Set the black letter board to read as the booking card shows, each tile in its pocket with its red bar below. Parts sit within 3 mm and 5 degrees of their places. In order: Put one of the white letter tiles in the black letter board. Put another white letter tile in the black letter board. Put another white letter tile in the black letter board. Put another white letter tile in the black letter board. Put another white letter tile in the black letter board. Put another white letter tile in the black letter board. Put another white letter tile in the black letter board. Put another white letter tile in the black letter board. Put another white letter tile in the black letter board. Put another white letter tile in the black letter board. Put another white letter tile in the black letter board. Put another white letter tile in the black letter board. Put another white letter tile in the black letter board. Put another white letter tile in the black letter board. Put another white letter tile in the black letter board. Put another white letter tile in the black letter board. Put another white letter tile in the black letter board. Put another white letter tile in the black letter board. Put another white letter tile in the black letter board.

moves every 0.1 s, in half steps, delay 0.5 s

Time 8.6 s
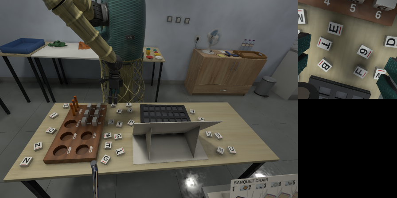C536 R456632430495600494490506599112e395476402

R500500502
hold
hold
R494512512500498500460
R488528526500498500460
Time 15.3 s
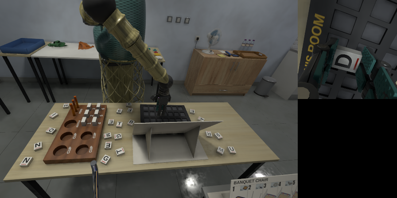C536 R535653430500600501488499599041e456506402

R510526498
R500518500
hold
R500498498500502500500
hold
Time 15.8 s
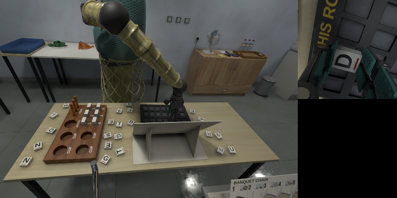C536 R554657427500600501491499600041e468516406

hold
R500504498
R498508496
R498510498
R500512500
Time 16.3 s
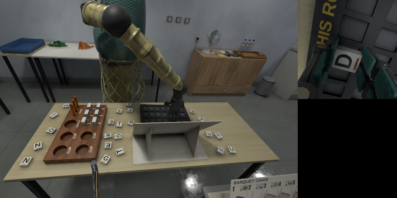C536 R555660426500600501492499600041e470519407

R500514500
R500512500
hold
R500502502
hold
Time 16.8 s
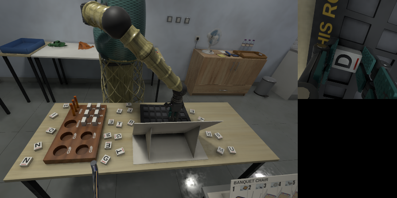C536 R555662426500600501492499600041e470520407

hold
R500500500500502500511
hold
R500500500500500500500
hold
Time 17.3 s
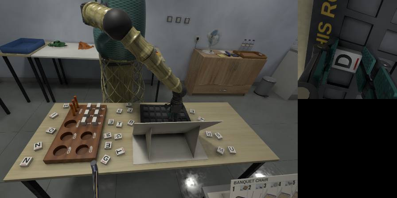C536 R555664426500600501492499600041e470522407

hold
hold
R498480500e492490496
R492460500e484468494
R474442498500502500500e468448488
R452436495500504500506e456442484
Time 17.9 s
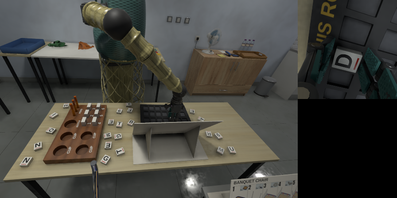C536 R555664426500600501493499600052e471522407

R424440491500508500500e434434477
R400446487500510500500e418432475
R388452481502510500500e410432477
R384458475502510502500e404442479
R384462469502512502500e400452481
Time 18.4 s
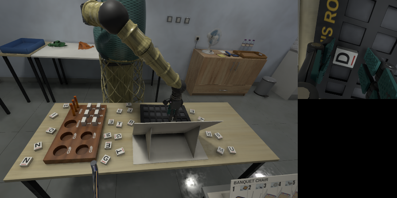C536 R549653425500600500494500600053e464512405

R384466461500512502500e392458483
R389472451500512502500e394466487
R391480445502512502500e390474489
R395488435502512502500e390484491
R401494427500514502500e396492495
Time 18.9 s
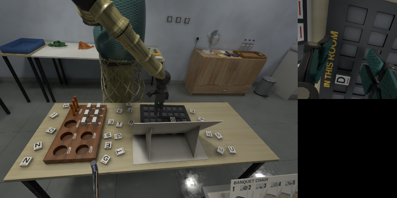C536 R523641421501600500502500600058e446497400

R407504419500514502500e404502497
R415510411500512500500e414508499
R425518405500512500500e426520497
R431524401498512502500e436530495
R439532397498512502500e452540493
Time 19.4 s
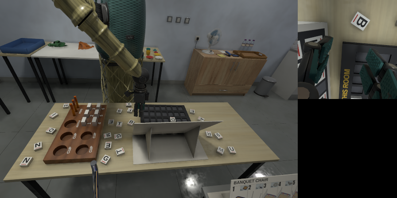C536 R494636406501600501514499599058e416488397

R445536395500512500500e462542494
R453538397500512500500e472544494
R461540400498510500500e484550492
R471542410498508500500e496554490
R479544424498506500500e504552490
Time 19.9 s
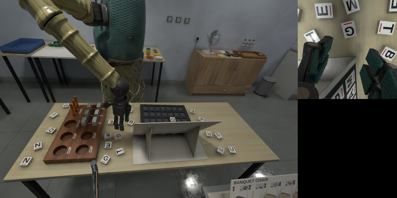C536 R472640381500600501525499597058e393493396

R487544444498504500500e510542492
R492544464498504500500e514540492
R498538480e514532494
R500532492e512522496
R502516498e506512498
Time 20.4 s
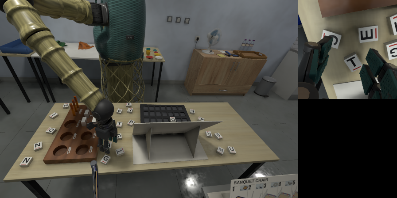C536 R461651355500600501534498594058e386506394

R502504500e502500500
hold
hold
hold
hold
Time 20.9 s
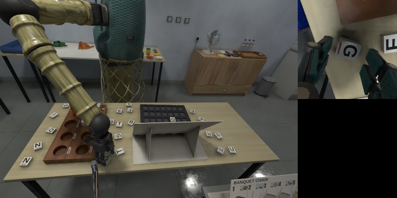C536 R458662348500600501536499593058e388516392

R502498500
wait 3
R500512502498500502500
R498524504
R498526502e504520498
R500520502
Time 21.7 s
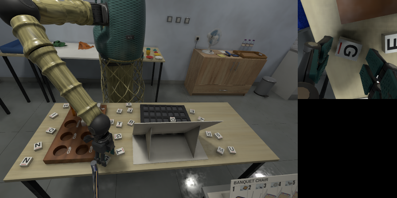C536 R459662348500600501536499593058e389516392

R500512502
hold
hold
R502498502500500500476
hold
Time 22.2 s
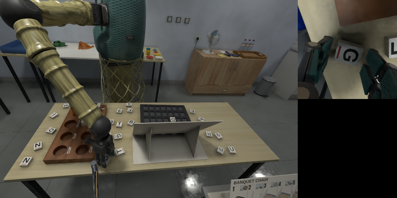C536 R458666348499600500536500593058e390518392

R500498500
hold
hold
hold
hold
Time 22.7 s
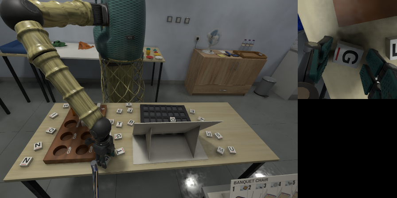C536 R458667348500600500536500593055e391520392

R500500500500500500490
hold
hold
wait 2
R502478502
R502458504500498500500
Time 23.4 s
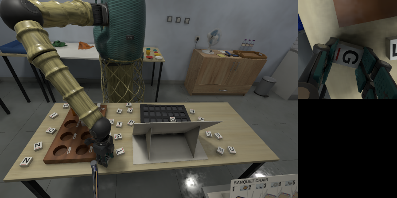C536 R458667348500600500536500593041e391520392

R502440512500492502500e482460506
R504436524500484502500
R510442540500470500500
R513458556502458500500
R519470570502446502500e490474506
R525476580500436502500e498478504
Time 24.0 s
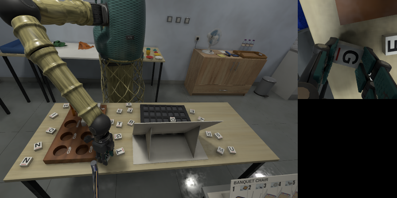C536 R458662348500600500535500594041e389516392

R529480586500430502500e506474504
R533484586500426502500e514478502
R537484584500426500500e522484500
R541486580502426500500e526482500
R543488576502426502500e534488498
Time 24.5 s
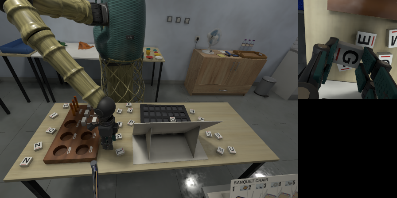C536 R462649362499600499498501600041e385505394

R547490573500426502500e540490498
R551492571500426500500e544494496
R553494567502426500500e550496497
R555496561502426502500e562492499
R559500559500426502500e564498499
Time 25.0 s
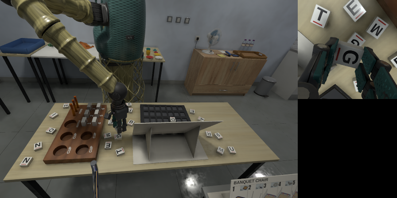C536 R472645384499600499435500576041e389499395

R565500555500426500500e568502501
R567502551500428500500e572502503
R569506549502426500500e572512503
R574508545502426500500e574514505
R578510539500426500500e578516507
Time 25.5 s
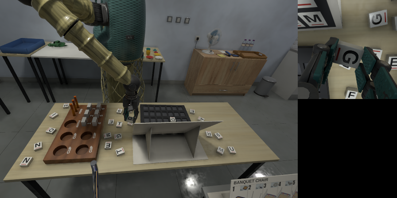C536 R486643402499600499401499515041e403497394

R582512535500426500500e578520509
R584512533500426500500e576524511
R586514531500426500500e574528513
R588516525500428500500e574532515
R588518521500430500500e574538517
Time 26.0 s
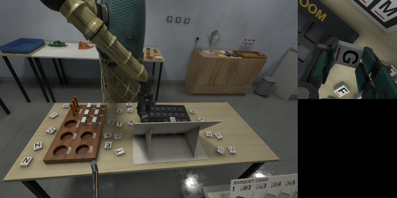C536 R508645416499600499418499442041e427500395

R582522517500436500500e562540515
R570524513500446498500
R552530509500460498500
R538534504500472498500
R520534502500486500500
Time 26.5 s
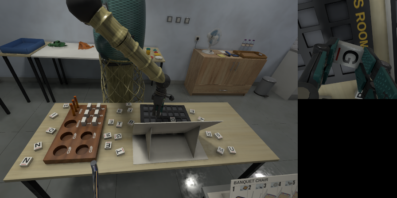C536 R529649422499600500467499406041e444506398

R508530500498496500500
R500518500
hold
hold
hold
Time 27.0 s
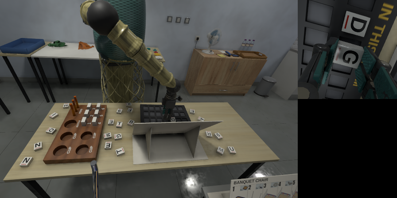C536 R544657425499600500506500400041e458516402

hold
hold
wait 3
R496504502500498500500e492508496
R496508502
R496512500
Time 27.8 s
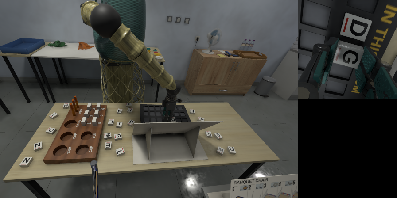C536 R544660425499600499507499400041e460519402

R500512500
R500514502
R500512502
R500508500
hold
hold
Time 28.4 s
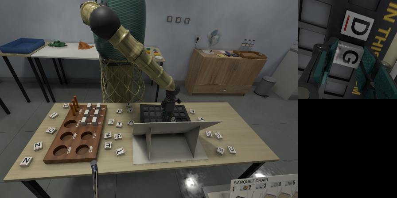C536 R543662425499600499508499400041e460521402

R500500500500500500511
hold
hold
hold
hold
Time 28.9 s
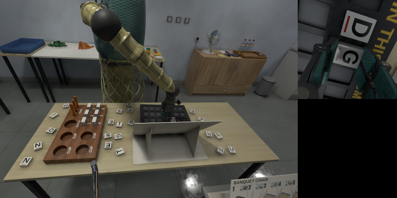C536 R543664425499600499508499400041e460522402

hold
R498480500
R490458498500502500500
R466448486500508500500e458456486
R438450475500514500506e432454477
R410460461500520500500e412456473
R391472453500524500500e404458475
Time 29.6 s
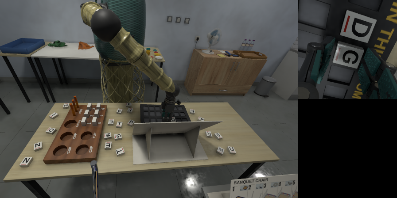C536 R543664425499600499508500400052e460522402

R383484451502526500500e396464477
R381492453502526502500e396472481
R381494451500528502500e396480485
R381498451500528502500e394482489
R381498449500526500500e388486493
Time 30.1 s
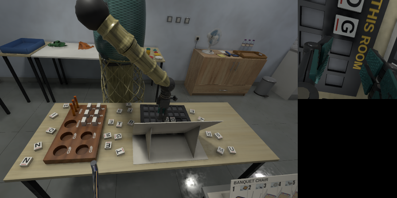C536 R531652420500600499498499400058e447511398

R381498451500526500500e390486499
R383496451500528502500e388490503
R383498449500528502500e390488509
R383500447500528502500e392492513
R389498441500532502500e396496517
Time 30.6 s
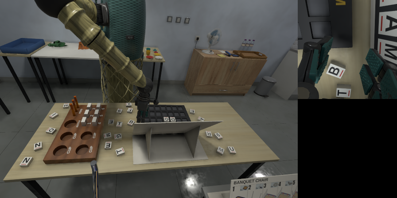C536 R499650407499600499473499404058e418503393

R407502425500540500500e416506515
R435508409500546500500e446514509
R499512408500546502500e506522494
R559516417500542502500e562530481
R587518433498532502500e586534477
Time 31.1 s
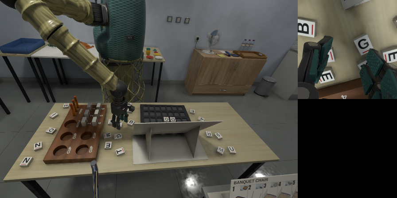C536 R466649393499600500450499414058e387501395

R587520449498524500500
R568526465498518500500
R550532475498514500500
R534534484498508500500
R522528490498504498500
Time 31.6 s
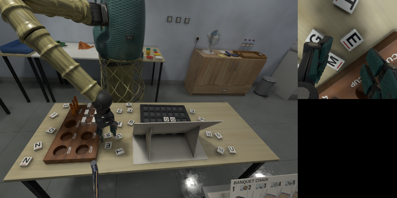C536 R457652371499600501420500440058e380505395

R510516498
hold
hold
hold
hold
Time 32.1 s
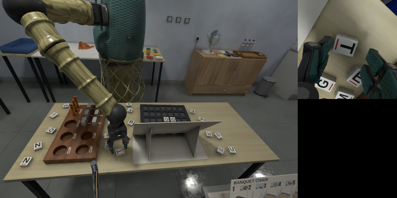C536 R473660361498600501411498454058e397514392

hold
R500512500
R500524500e502522498
R502528502
R500522500
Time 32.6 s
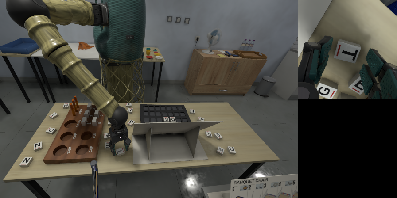C536 R474662361499600500411499455058e398515391

R500510500
hold
hold
R500500502502500500476
hold
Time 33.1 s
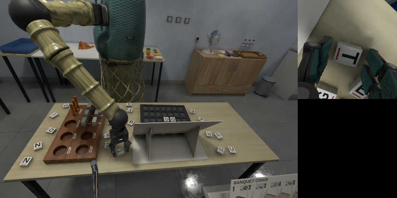C536 R474666361499600500411499455058e399519391

hold
hold
hold
hold
R502500500498500500490
